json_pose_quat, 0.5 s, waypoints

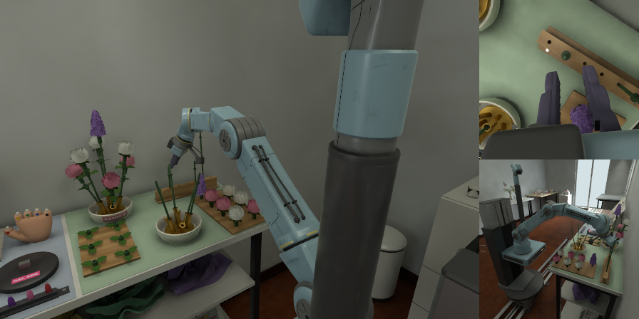R 776 3 146, 36 30 -88, 64 -77 0, 23. Base. Camera -179 392 534, 76 -55 -35, -59 -81 0
{"arm": {"position": [0.776, 0.003, 0.146], "rotation": [0.081, -0.912, -0.332, -0.228], "gripper": 0.023}, "base": [0.000, 0.000, 0.000]}

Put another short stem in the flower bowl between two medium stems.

{"arm": {"position": [0.796, 0.013, 0.118]}}
